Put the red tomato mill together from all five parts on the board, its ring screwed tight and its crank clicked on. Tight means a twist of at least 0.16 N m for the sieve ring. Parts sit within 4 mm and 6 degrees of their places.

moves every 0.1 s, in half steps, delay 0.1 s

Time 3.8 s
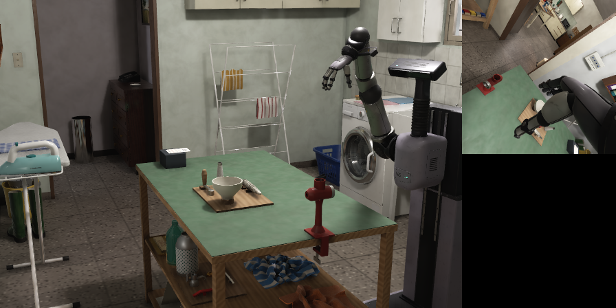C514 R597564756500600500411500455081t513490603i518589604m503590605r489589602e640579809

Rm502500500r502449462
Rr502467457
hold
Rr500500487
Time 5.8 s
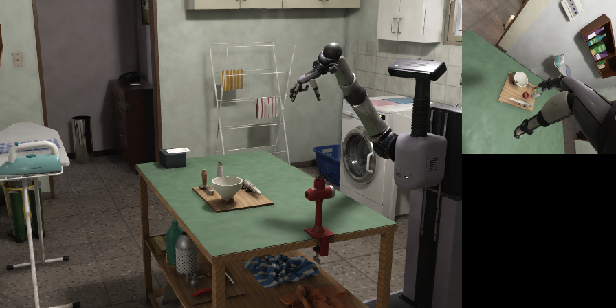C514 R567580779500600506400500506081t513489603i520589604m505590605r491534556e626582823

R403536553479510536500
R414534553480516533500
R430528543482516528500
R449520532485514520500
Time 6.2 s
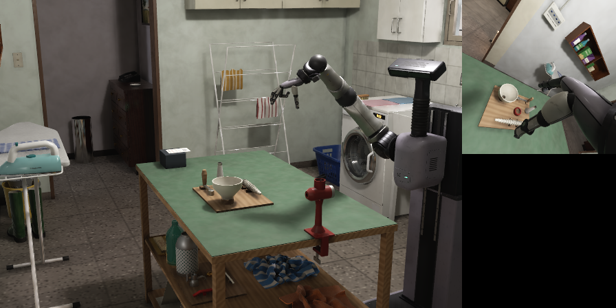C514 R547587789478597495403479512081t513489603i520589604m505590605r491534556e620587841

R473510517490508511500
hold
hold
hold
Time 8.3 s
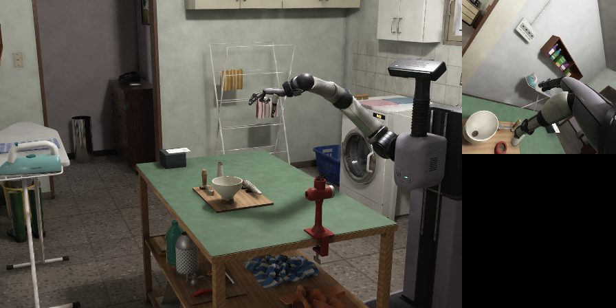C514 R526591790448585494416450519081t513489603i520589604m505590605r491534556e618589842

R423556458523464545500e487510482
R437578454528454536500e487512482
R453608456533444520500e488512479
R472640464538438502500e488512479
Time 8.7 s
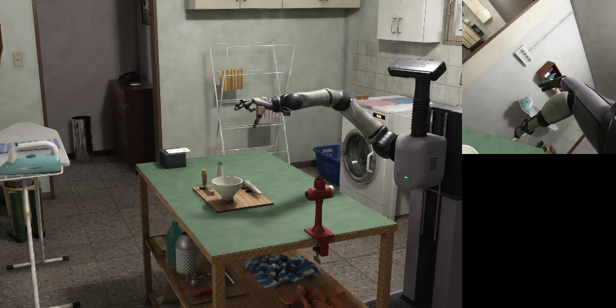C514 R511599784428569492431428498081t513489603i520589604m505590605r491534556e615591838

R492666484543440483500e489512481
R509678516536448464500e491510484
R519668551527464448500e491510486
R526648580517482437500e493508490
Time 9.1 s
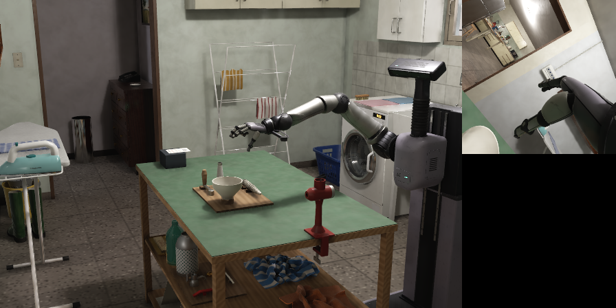C514 R507626780436575484435436458081t513489603i520589604m505590605r491534556e613593835

R531624600513500432500e496506491
R536604607511512433500e496504491
R538584606514520439500e496504491
R536564598515524447500e496504491
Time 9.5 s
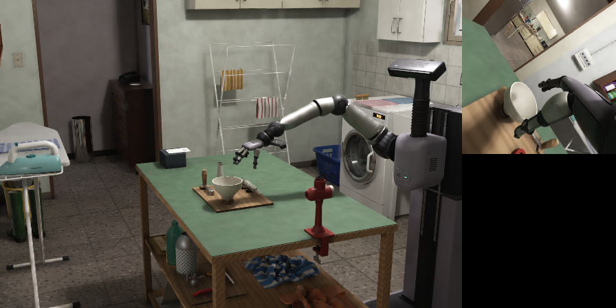C514 R513651796470595489419468450081t513489603i520589604m505590605r491534556e612595833

R532544584514524458500e497502493
R525528563511520471500e499502494
R518514538507514481500e500502496
R510506517
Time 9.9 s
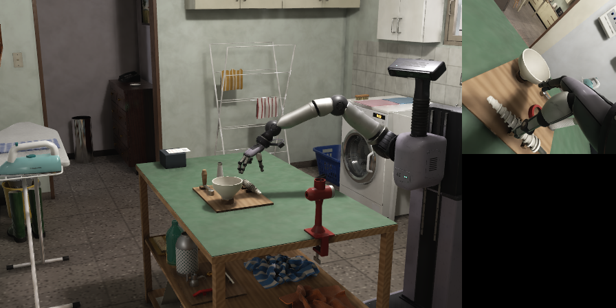C514 R520661813497600499408497461081t513489603i520589604m505590605r491534556e612595832

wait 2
R502498499
hold
Rt500501500i500499500m500499500
R502510499t500509501i500488501m500491500
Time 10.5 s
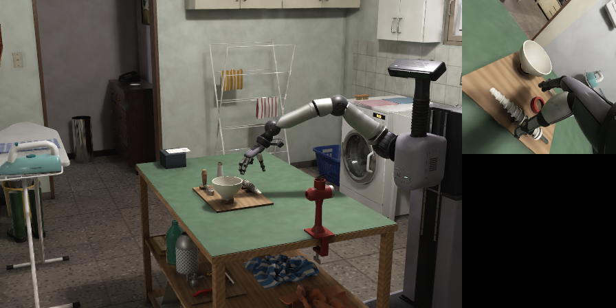C514 R520662814500600500407500463081t513489603i520589604m505590605r491534556e612595832

R504528500t500511501i500485501m500488500
R504544500t500515501i500487500m500488500
R504554500t500513500i500490500m500488500
R504558500t500505500i500495500m500493500
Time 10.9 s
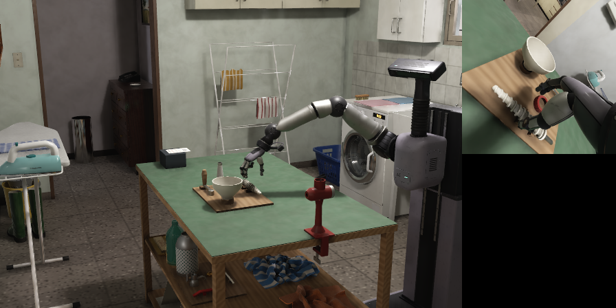C514 R521667814500600500407500463060t513503605i520573605m505577605r491534556e611596833

R504556498501500502500t500505500i500496500m500495500
R504552498t500504500i500499500m500499500
R502546499t500513499i500495500m500496499r500500498
R502534499t500504500i500497500m500497500r500500499
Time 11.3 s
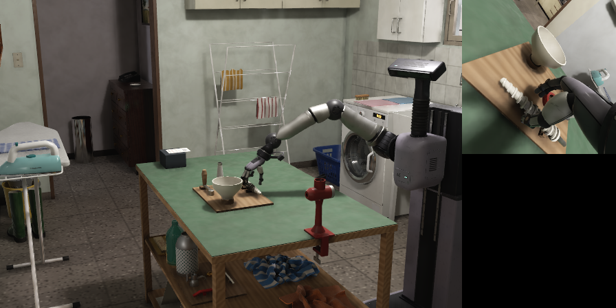C514 R521677814500600500407500463048t513510605i520569605m505571605r491534556e609600833

R502518499t500498500i500501500m500498500r500499500
Ri500502500r500500501
Rt500499500i500499500m500499500r500500501
Rt500503500i500498500
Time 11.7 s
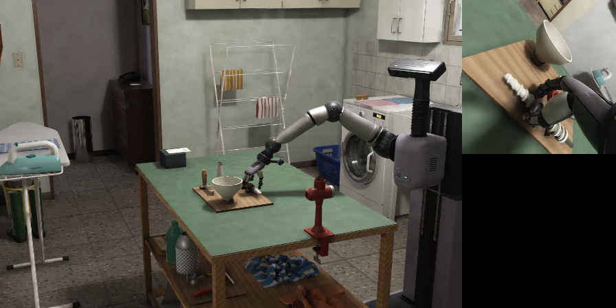C514 R521680814500600500407500463045t513511604i520568605m505568605r491534555e607602834

Rt501512498i500494499m500495499r500500498
Rt500505500i500498500m500497500r500500499
Rt500499500m500499500r500500501
Rt499501501i500496501m500496501r500500501
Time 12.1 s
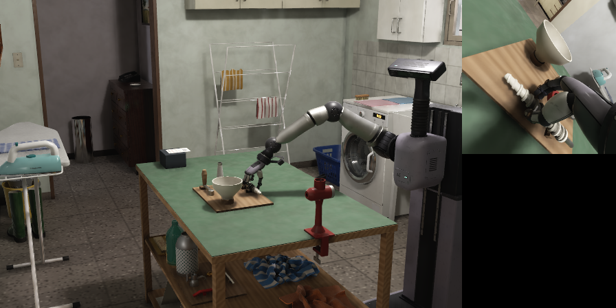C514 R521680814500600500407500463034t513518604i520564605m505565605r491534554e607602834

hold
Rt500504500i500495500m500495500
Rt500504500i500494500m500494500
Rt500504500i500494500m500494500
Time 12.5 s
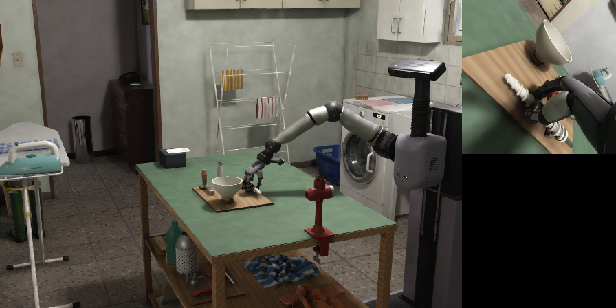C514 R521680814500600500407500463028t513520605i520559606m505560605r491534555e607602834

Rt500504500i500494500m500495500
Rt500501500i500498500m500499500
Rt501511497i499494498m500495498r500500499
Rt502520494i499490497m500491496r500500497
Rt503526490i498487495m499488494
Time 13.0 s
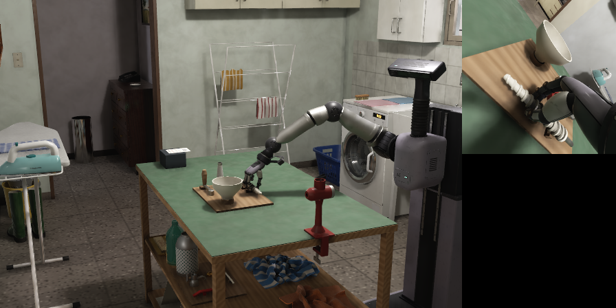C514 R521680814500600500407500463022t513522605i520555606m505557606r491534555e607602834

Rm499488495
Ri498486495m499487495r500500498
Rt502525491r500500498
Rr500500498
hold
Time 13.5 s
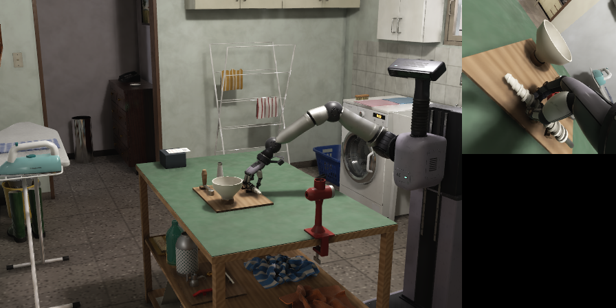C514 R521680814500600500407500463020t513523604i519555605m505556605r491534551e607602834

Rr500501498
R502494499
R502478499
R505460497502498499500r500501498
R516450486504494494500
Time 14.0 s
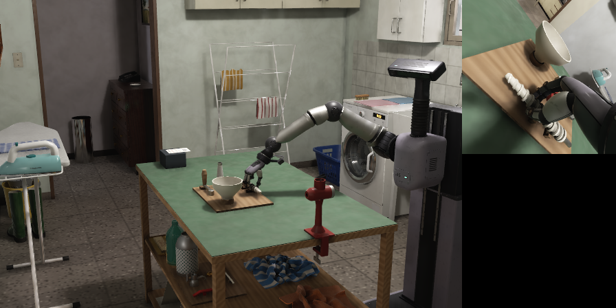C514 R521679814500600500407500463020t513523604i519555605m505556605r491535549e607602834

R532450470506490489500
R551456443504480485500
R569462424501470484500
R582470410498462486500
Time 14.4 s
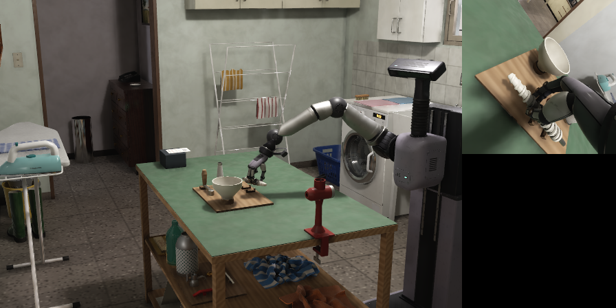C514 R527671808506600503411507456020t512523604i519554605m505556605r491536547e611597831

R588474404497458488500
R591478405494456492500
R593482406493456494500
R596484407492456497500
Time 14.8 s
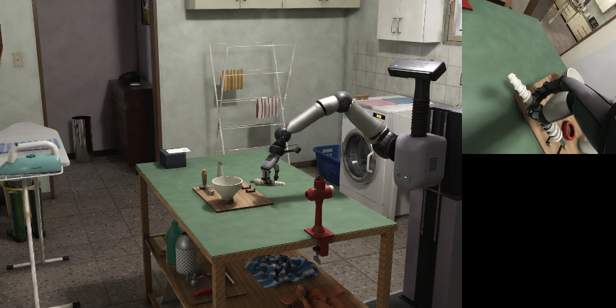C514 R542667792512599503425511435020t512523604i519554605m505556605r491536547e615591830

R597484409493456499500
R598482411494454501500
R600482412495454503500
R604484415495454504500
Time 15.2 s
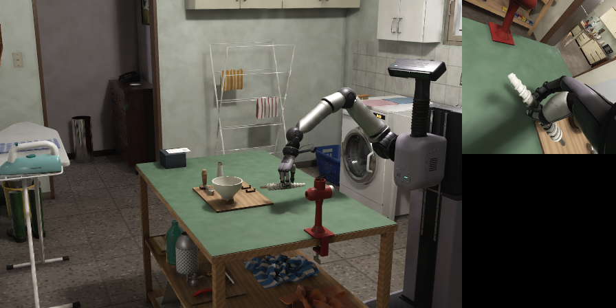C514 R558665776512599502445508417020t512523604i519554605m505556605r491536547e619587831

R605482417494456505500e521480493
R606482420494456505500
R607480422495456504500
R611480425496456506500
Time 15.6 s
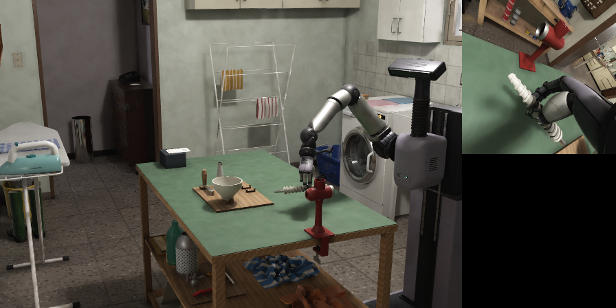C514 R576662761508600501469504405020t512523604i519554605m505556605r491536547e623584830

R612478427497456508500
R613476430495456509500
R615476434495456509500
R616476436495458509500
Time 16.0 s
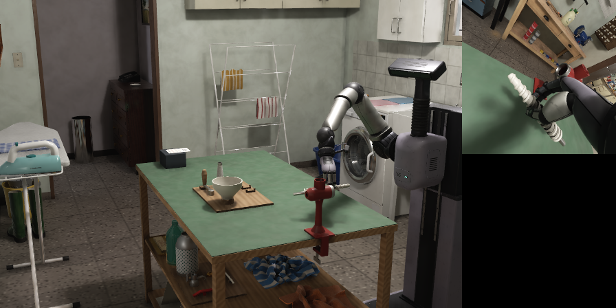C514 R595659749503600501495501400020t512523604i519554605m505556605r491536547e627581828

R616474440495458509500
R615472443495460509500
R610472447495462509500
R593478457497468508500
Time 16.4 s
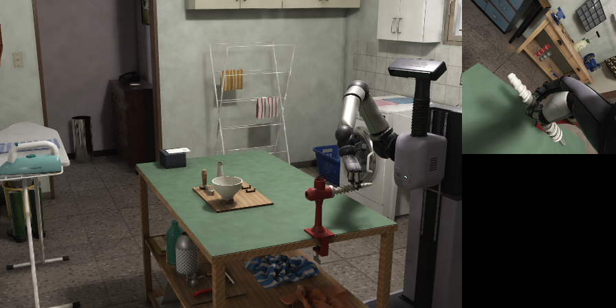C514 R614654738497600498520499402020t512523604i519554605m505556605r491536547e631579824

R572482469496476506500
R548486480497484503500
R532490488496490502500
R519494493
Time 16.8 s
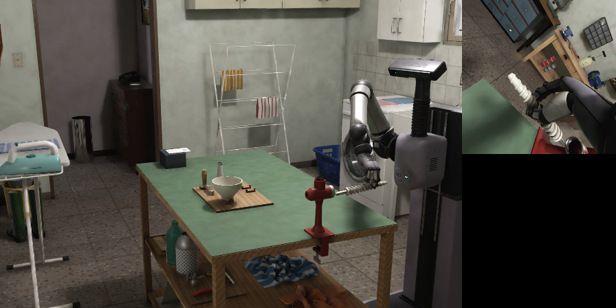C514 R626651733494600496534498406020t512523604i519554605m505556605r491536547e634578821

hold
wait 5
R500500500
hold
hold
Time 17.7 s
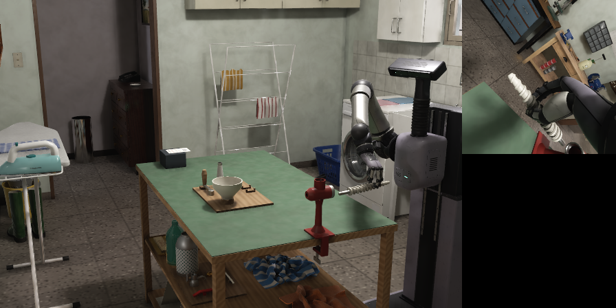C514 R627651732494600495535498406020t512523604i519554605m505556605r491536547e634577821

R500498500
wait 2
R486498498499500507500
R472498496497498512500
R456498491496498515500
R449498486496500511500
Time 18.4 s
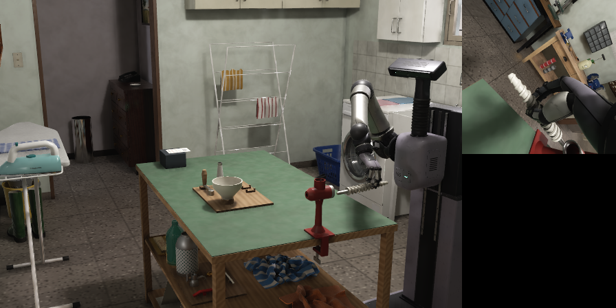C514 R624651732490599494536498407020t512523604i519554605m505556605r491536547e634578821

R442498480
R438498476499500503500
R435498473e476524471
R435500473
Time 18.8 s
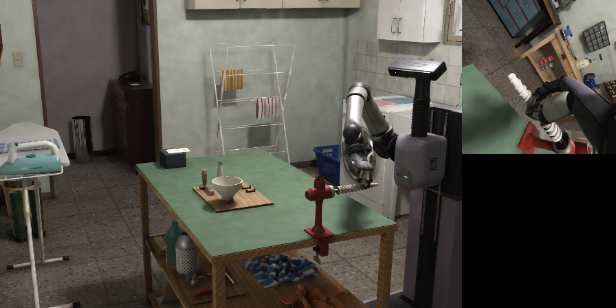C514 R615651729487599493536498407020t512523604i519554605m505556605r491536547e630580818

R435500473
R435498473
R435498473
R440498475
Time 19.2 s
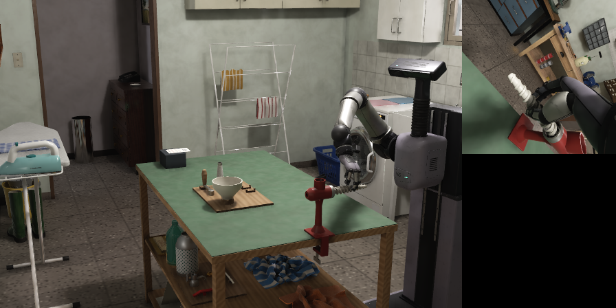C514 R603651724487599493536498407020t512523604i519554605m505556605r491536547e626585813

R451500479
R464498484
R473498488
R481498491
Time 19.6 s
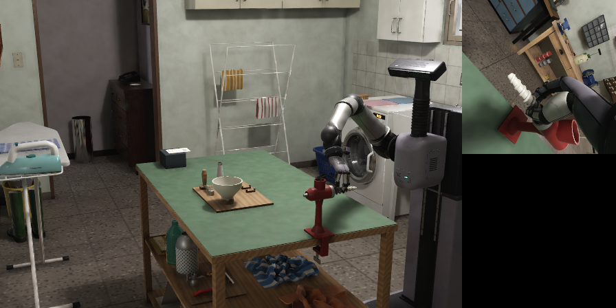C514 R594651720487599493536498407020t512523604i519554605m505556605r491536547e621591808

R489498494
hold
R499498498
hold
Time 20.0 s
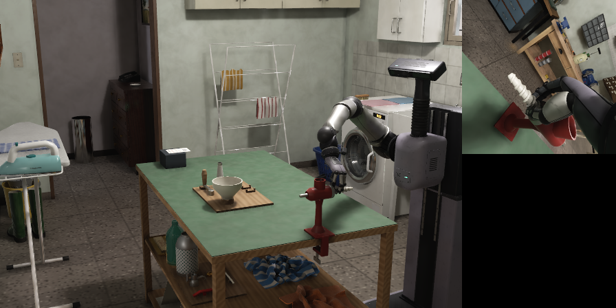C514 R591651719486599493536498407020t512523604i519554605m505556605r491536547e620593807

hold
Rt502519493i499491497m500490496
Rt501507498i500497499m500497499
Rt500499500i500501500m500501500
Rt500498500i500502500m500502500
Rt499497500i500503500m500503500
Rt500496500i500504500m500504500
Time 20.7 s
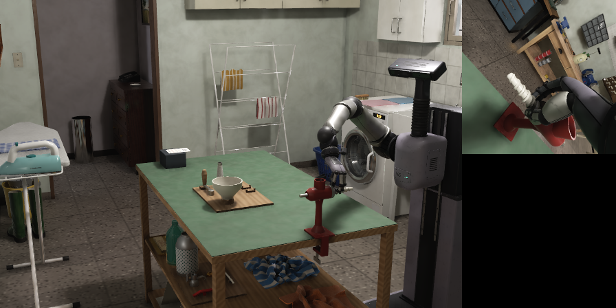C514 R591651719486599493536498407024t513520604i520556605m506558606r491536547e620593807

Rt500496500i500505500m500505500r500499503
Rm500503500r500498505
Rt500499500r500498506
Ri500501500r500499505
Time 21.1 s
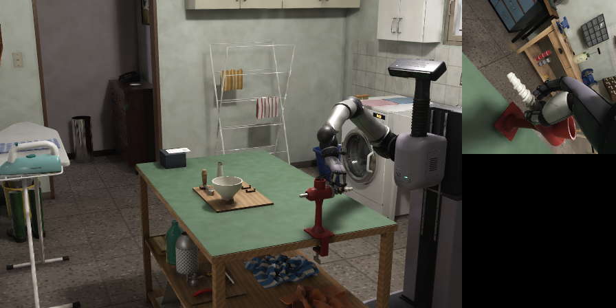C514 R591651719486599493536498407033t513516604i520561605m506562606r491534551e620593807

R503496501t500498500i500503500m500502500
R505480502
R508462503t500496500i500504500m500503500r500500501
R510444507t500493500i500507500m500507500
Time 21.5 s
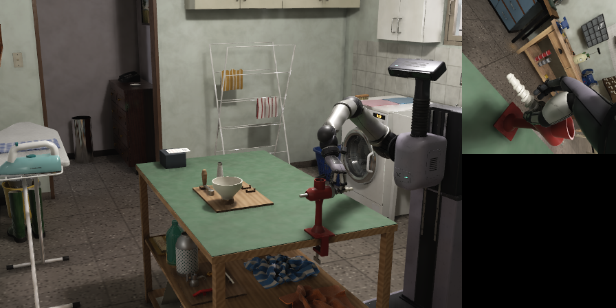C514 R591649719486599493536498407037t513515604i520564605m506564606r491534555e621593807

R509436514503496501500
R502442534511488506500
R496456557520478510500t500498500
R488484574526472512500
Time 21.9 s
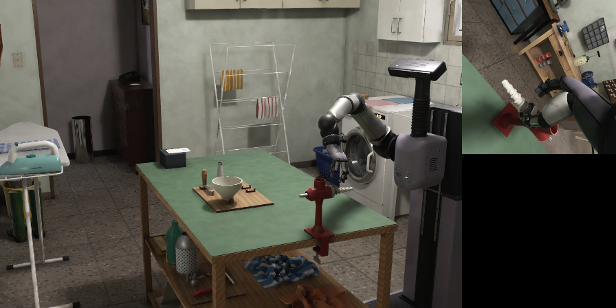C514 R592640723485599496540502408049t512509604i520570605m506570606r491533555e623589808

R480508582530470513500
R476528582533468514500
R473536581533468514500
R471540580533468514500
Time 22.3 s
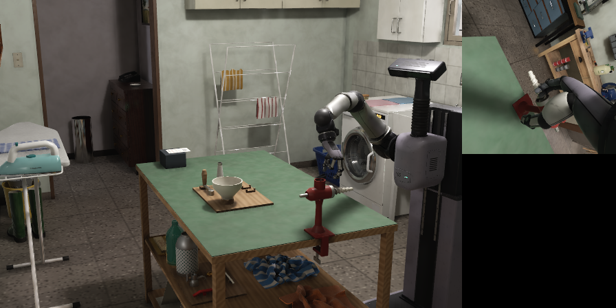C514 R588641737476597509555521419050t512508604i520570605m506571606r491533555e623588812

R468542579533468514500
R465544578534468515500
R466544575534470515500
R464544576534470515500
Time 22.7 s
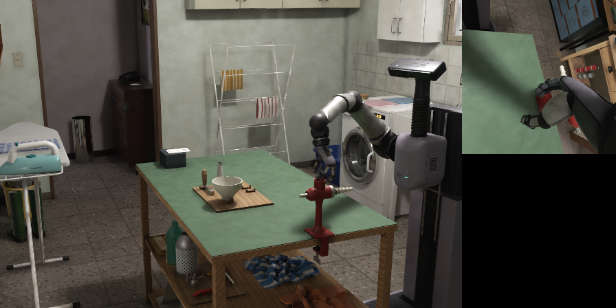C514 R582649752465591522566540437050t512508604i520570605m506571606r491533555e622588814

R464542574533470514500
R459540574533470514500
R458538572535470515500
R456536571535470515500
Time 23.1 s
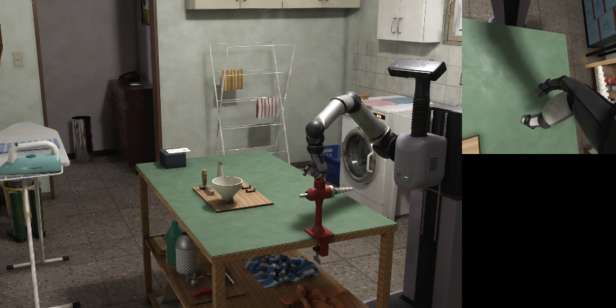C514 R574656765453583532572556459050t512508604i520570605m506571606r491533555e621589814

R456534571535470515500
R453530570534470513500
R453528570534472513500
R450526569534472513500
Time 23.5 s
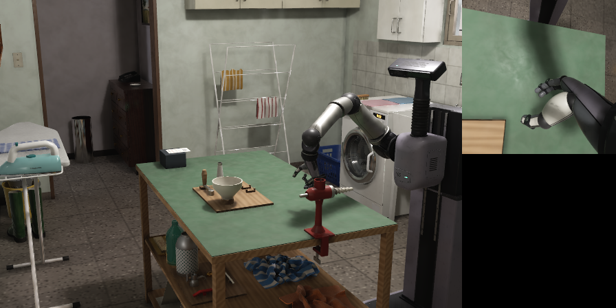C514 R566662778441571538572568486050t512508604i520570605m506571606r491533555e620590814

R450524567535472515500
R447518566537470514500
R446514565536470512500
R443512564536472512500
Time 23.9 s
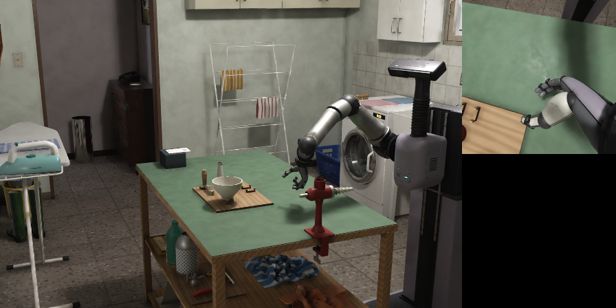C514 R556665790429557540566574513050t512508604i520570605m506571606r491533555e619592812

R443510562535472510500
R440506561536472512500
R439500559535472510500
R439498559537470509500
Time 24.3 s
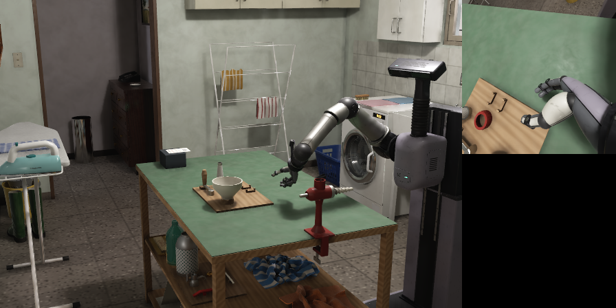C514 R545667801419544538557572539050t512508604i520570605m506571606r491533555e617594811

R438496557537470509500
R438494557537470509500
R437494555536472507500
R439492554536472507500
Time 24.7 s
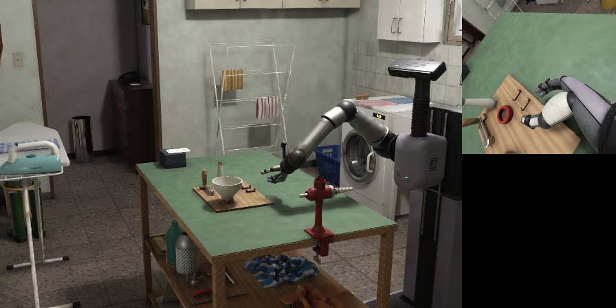C514 R533666811411532532545563564050t512508604i520570605m506571606r491533555e615597809

R439492554536472507500
R441490554536470506500
R441492554537470505500
R443494553537470505500
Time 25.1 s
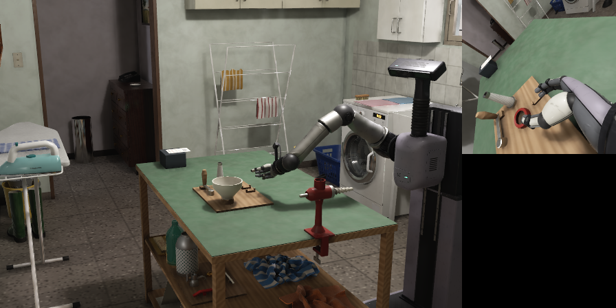C514 R522665821405523522530548582050t512508604i520570605m506571606r491533555e613601808

R445498554537470503500
R447502553535470504500e479530507
R450504554535470504500
R453510555536468501500
